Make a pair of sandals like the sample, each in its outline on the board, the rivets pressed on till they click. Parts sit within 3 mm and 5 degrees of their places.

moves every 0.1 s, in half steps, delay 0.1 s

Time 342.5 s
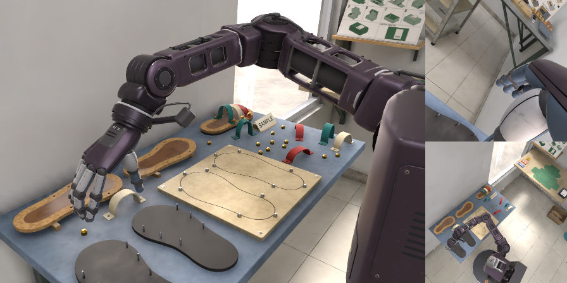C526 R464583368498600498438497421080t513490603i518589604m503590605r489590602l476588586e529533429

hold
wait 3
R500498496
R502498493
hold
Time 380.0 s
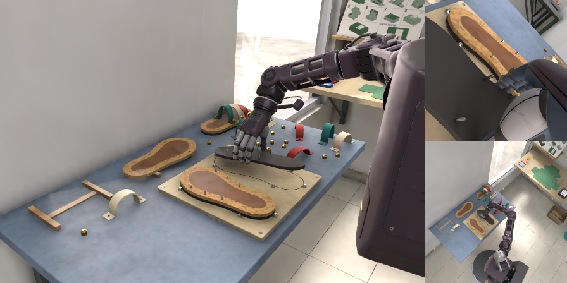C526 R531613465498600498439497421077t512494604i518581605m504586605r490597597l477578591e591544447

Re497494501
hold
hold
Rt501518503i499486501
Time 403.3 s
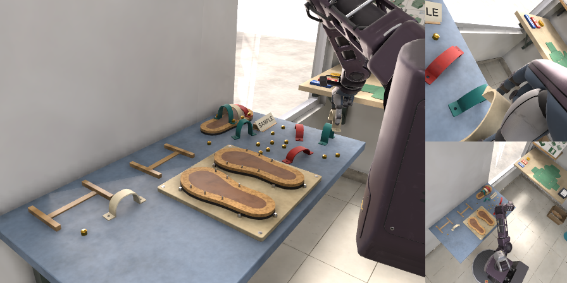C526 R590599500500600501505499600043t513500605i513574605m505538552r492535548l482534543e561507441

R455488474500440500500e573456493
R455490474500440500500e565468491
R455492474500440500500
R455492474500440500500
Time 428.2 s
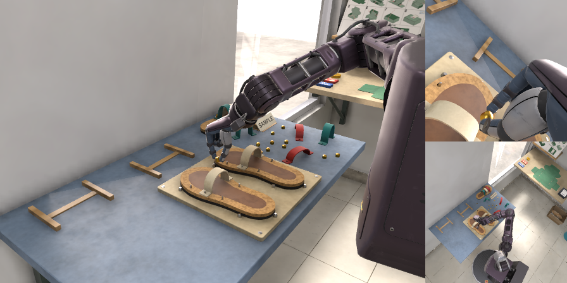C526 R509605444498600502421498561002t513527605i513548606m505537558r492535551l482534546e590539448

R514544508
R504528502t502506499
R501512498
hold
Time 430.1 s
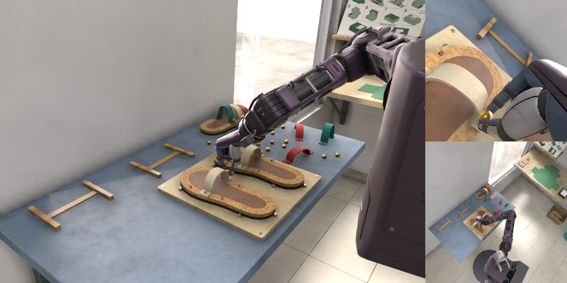C526 R511614445498600500421498562002t514528605i513548606m505537558r492535551l482534546e589541448

R499508497e495498502
R499508497e493498501
Re496500500
hold
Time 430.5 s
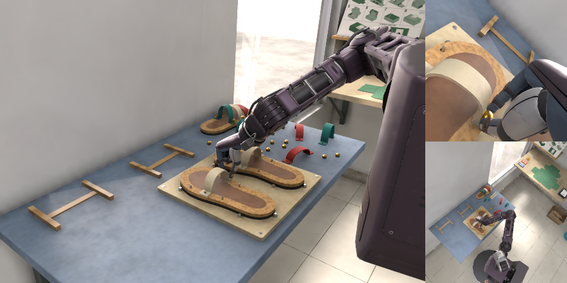C526 R511616445498600501421498562002t513528605i513548606m505537558r492535551l482534546e588541448

hold
hold
hold
R501502498
hold
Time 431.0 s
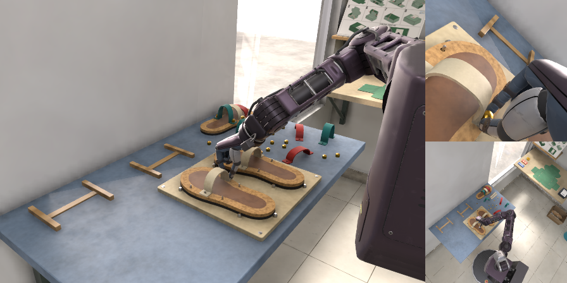C526 R511616445498600501421498562002t513528605i513548606m505537558r492535551l482534546e588541448

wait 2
Rt500503499i500497499
Rt500499500i500499500
Rt500498500i500502500
Rt500496500i499504500
hold
Rt500499500i499504500
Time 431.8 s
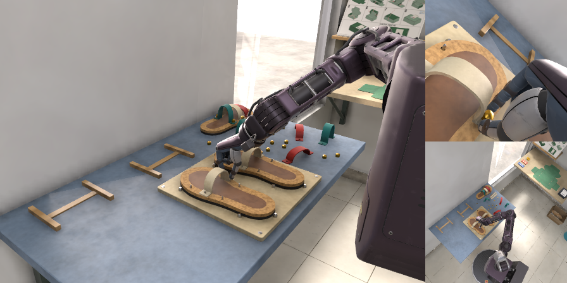C526 R511616445498600500421498562006t513525604i513551606m505537558r492535551l482534546e588541448

Rt500501500m500500502r500500502l500500501
Ri500501499l500499502
R499494497m500500502l500499503
R500484496503498499500t500501500m500500502r500500502
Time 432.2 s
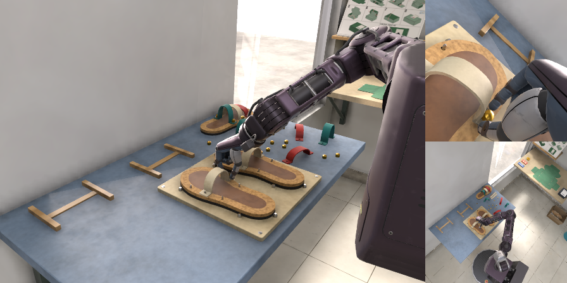C526 R511616445498600500421498562007t513525605i513553606m505537559r492535552l482533548e588541448

R502482496t500505500i501495500m500500503r500499503
R501488498i501496500
Rt500505500i501495500
Rt500505500i500495500
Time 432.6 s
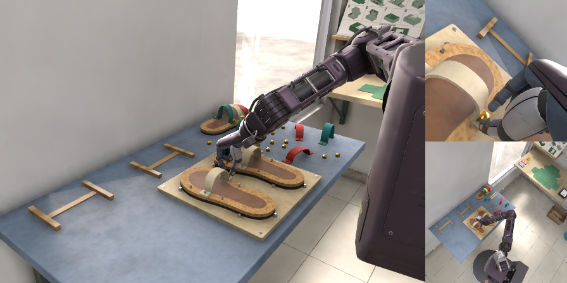C526 R512614445499600502421498561001t513529605i514549605m505537562r492534555l482533550e589540448

Rt500505500
Rt499505500i500495500
R499502497t500503500
R499506497t501510496i502489496m500500499r500500499
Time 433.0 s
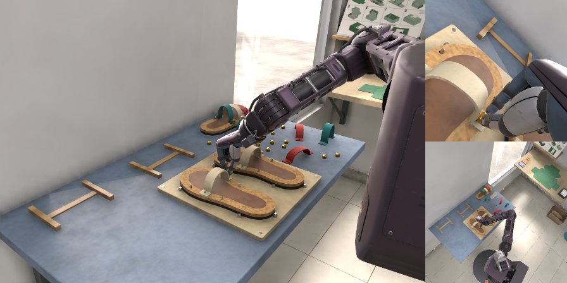C526 R511614445499600501421498561000t513534605i514545606m505537562r492534555l482533550e589540448

R499512497t503523489i505476488m500500497r500500498l501500498
R500520500t505533481i508467479r500500497
R500528500i507468479m500500497
R500536500t505528486i506473485m500500497r500500498l500500498
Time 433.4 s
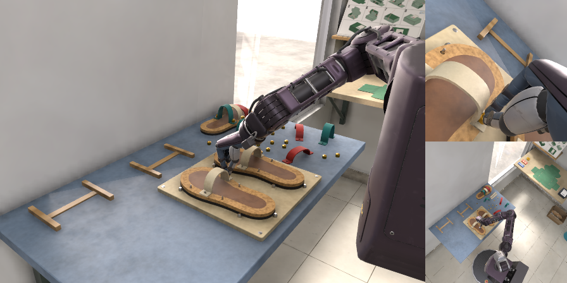C526 R511614445498600502421497561000t512536604i514542605m505537560r492534553l482533548e588541448

R500538500t504522490i505478489r500500498
Rt503516493i503484492m500500497r500500498l500500498
Rt502510497i502489496m500500499r500501499l500501499
Rt502507498i501492497
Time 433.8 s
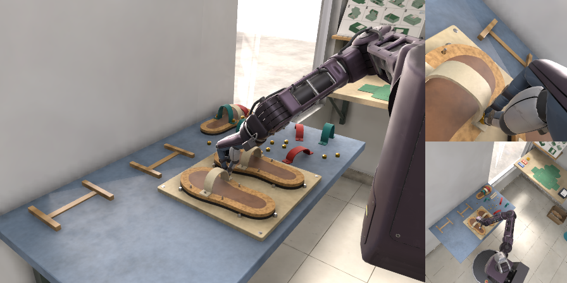C526 R511615445497600503421496561000t511536604i514543605m505537556r492533551l482533546e588541448

Rm500500502r500501501l500500501
R503532503i502491497
R505514504t505510497i502490496
R505494504
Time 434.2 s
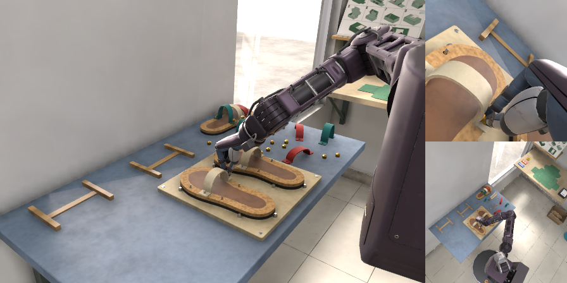C526 R511615445497600502421496561000t509536604i514543605m505537558r492535551l482534546e587541448

R504480502t504512496i502487495
R503468499t503511496i501489495
R500452496t503500499i498498498m500500501r500500501l500500501
R500446496t503481502i497514502m500499503r500500502l500499502
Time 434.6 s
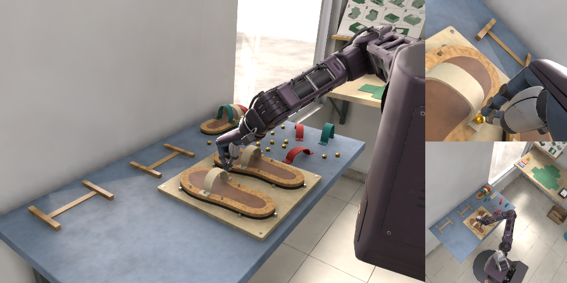C526 R511610445499600501421498561000t508539603i516539604m505537558r492535552l482534547e591539448

R499454497t504469502i497531502m500500504l500499503
R499468497t504472501i498530501m500500503r500500502
R501484498
R499494497
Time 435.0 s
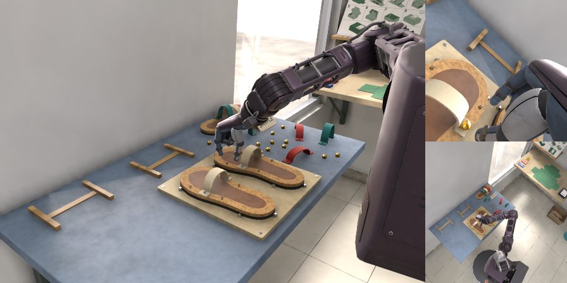C526 R511602445498600502421498561030t512510605i513569606m505537562r492535554l482532550e593538447

Rr500499501
hold
hold
B499498500
B496492500
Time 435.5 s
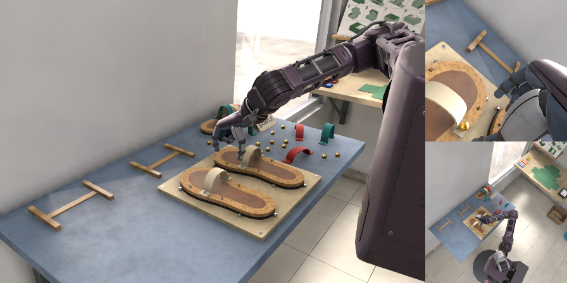C526 R511602445499600501421498561036t513506605i513573606m505537562r492534555l482532550e593538447

B491484500
B485476500
B481469500
B477462500
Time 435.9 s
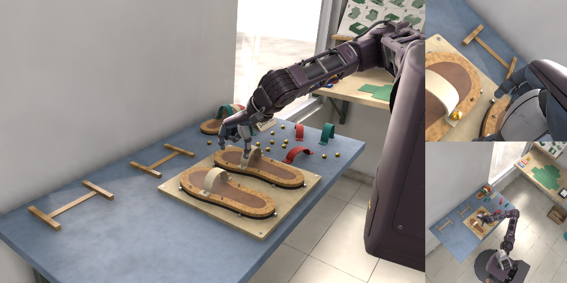C526 R519602450499600501421498561036t513506605i513573606m505537562r492534555l482532550e603538453

B473456500
B470450500
B468446500
B467443500
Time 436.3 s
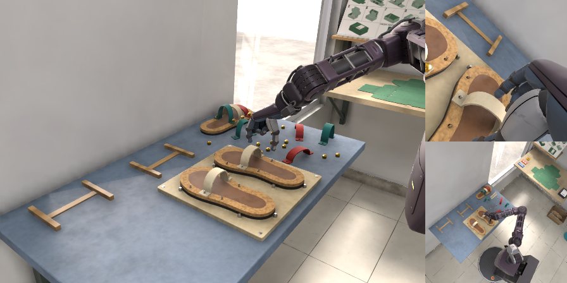C526 R539602462499600501421498561036t513506605i513573606m505537562r492534555l482532550e624538466

B465442500
B464440500
B465441500
B466442500
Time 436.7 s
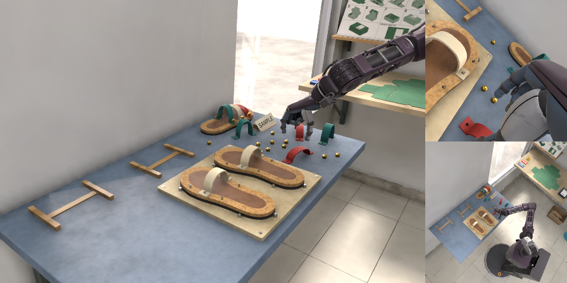C526 R564602477499600501421498561036t513506605i513573606m505537562r492534555l482532550e649538482

B467446500
B469450500
B473455500
B476460500
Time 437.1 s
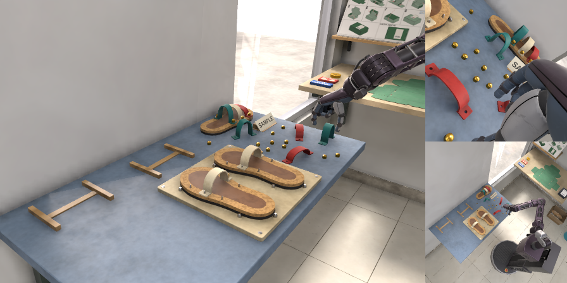C526 R588602491498600501421498561036t513506605i513573606m505537562r492534555l482532550e671538495

R496500498 B480466500
B485474500
B489482500
B494490500
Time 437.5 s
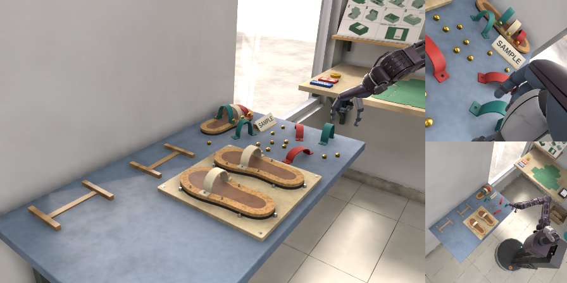C526 R601602500498600501421498561036t513506605i513573606m505537562r492534555l482532550e683538502

hold
hold
hold
hold
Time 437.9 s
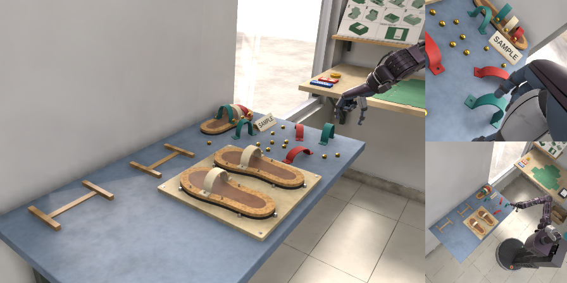C526 R602601500499600502421498561036t513506605i513573606m505537562r492534555l482532550e684538503

hold
hold
hold
hold
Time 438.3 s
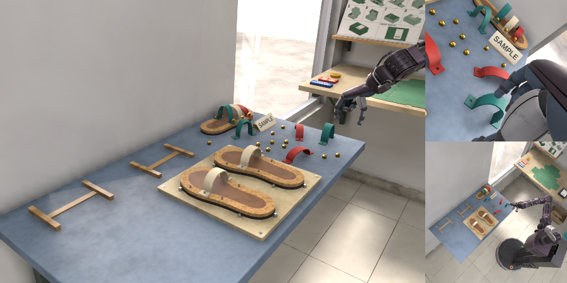C526 R602602501499600501421498561036t513506605i513573606m505537562r492534555l482532550e684538503

E506500
E528498
E561496
E594493
E616492
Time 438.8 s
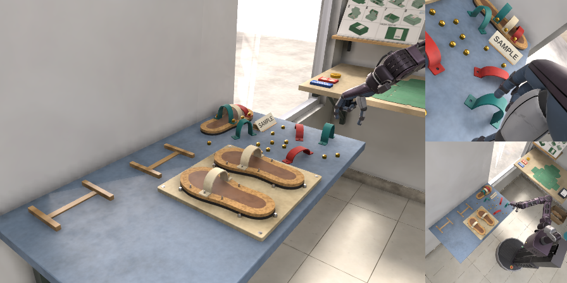C526 R602602501499600501421498561036t513506605i513573606m505537562r492534555l482532550e684538503

E621491
E607492
E576494
hold
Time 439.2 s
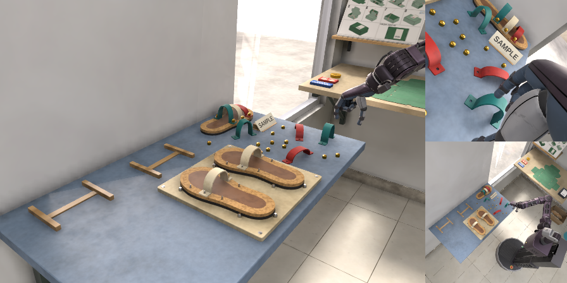C526 R602602501499600501421498561036t513506605i513573606m505537562r492534555l482532550e684538503

hold
hold
hold
hold
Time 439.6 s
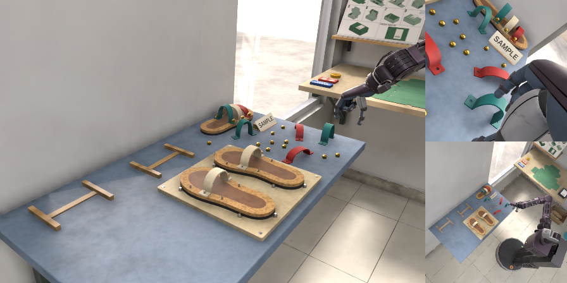C526 R602602501499600501421498561036t513506605i513573606m505537562r492534555l482532550e684538503

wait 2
R496500506500494500500
R492500512500486500500
R491502515500474500500
R493504514500462500500
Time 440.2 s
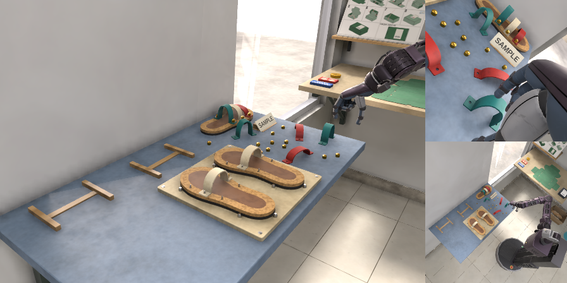C526 R602602502499600501418498557036t513506605i513573606m505537562r492534555l482532550e685538503

R495504513500452500500
R493504514500446500500
R493504514500442500500
R491506515500442500500
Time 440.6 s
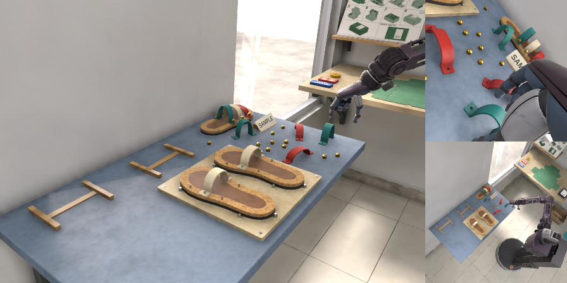C526 R600603506499600500403499524036t513506605i513573606m505537562r492534555l482532550e687538502

R491504515502444499500
R491506515502444499500
R490504513500442500500
R490504513500442500500
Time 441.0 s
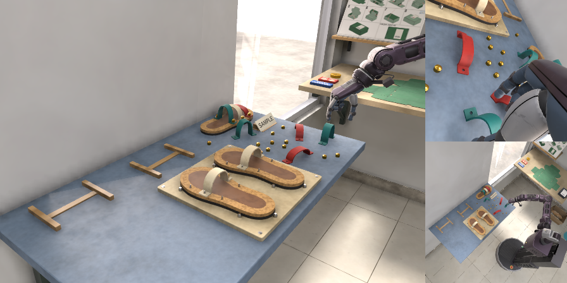C526 R598604509499600500401499484036t513506605i513573606m505537562r492534555l482532550e681538503

R492504512500442500500
R492506512500442500500e450506505
R491506510500444500500
R490502511501448502500
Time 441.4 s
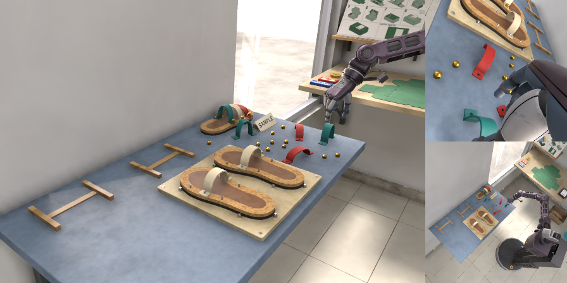C526 R597606513499600499416499446036t513506605i513573606m505537562r492534555l482532550e671539504

R493504510500456500500
R495506509500464500500
R494508511502474499500
R494506511502484499500
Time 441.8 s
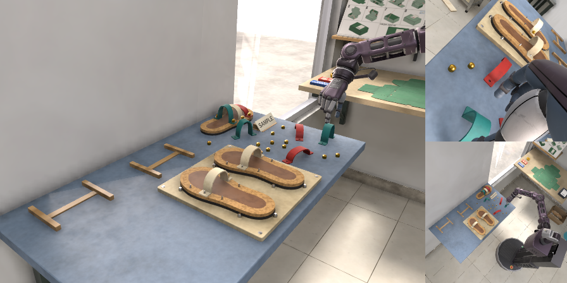C526 R595607515499600499435498424036t513506605i513573606m505537562r492534555l482532550e661542504

R496504506
hold
hold
hold
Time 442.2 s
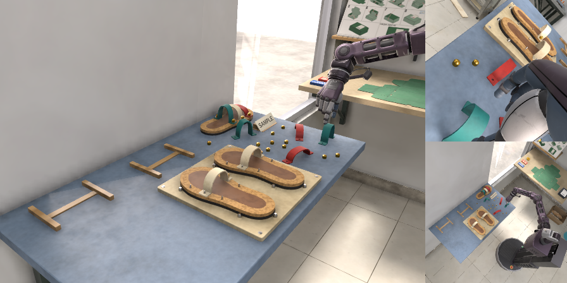C526 R595608517500600499439499421036t513506605i513573606m505537562r492534555l482532550e659543504

hold
R501512497
R502526495
R502536495
R501536497501500502500t500505500i500496500
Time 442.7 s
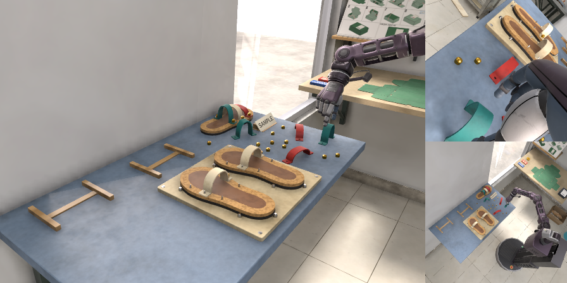C526 R595611517500600499439499421036t513506605i513573606m505537562r492534555l482532550e658545503

R501528497
R500518496i500496500
R500508496t500504500i500496500
Rt500504500i500495500
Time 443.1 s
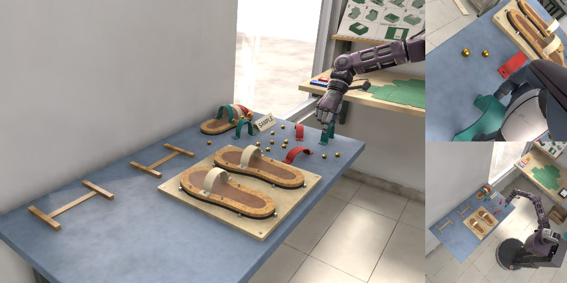C526 R595617516499600499439499421029t513510605i513568606m505537562r492534555l482532550e658548503

Ri500495500
Rt500501500i500498500
Rt500506499i500494499m500500499r500500499l501500499
Rt501510499i501491499m500500497r500500497l501500498
hold
Rt500511499i501489499m500500497r500500497l501500498
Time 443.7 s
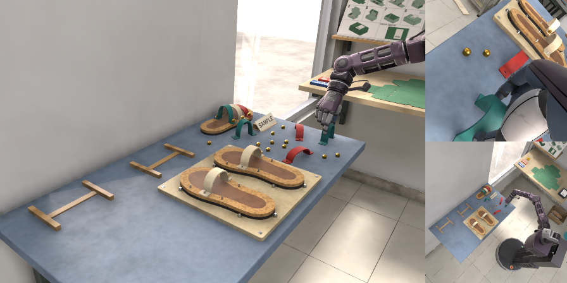C526 R595617516499600500439499421026t513513605i513565605m505537560r492534553l482533548e658548503

Ri501489498m500500497l501500498
R498492496r500500498
R494478492m500500497r500500498l500500498e499484503
R479464479
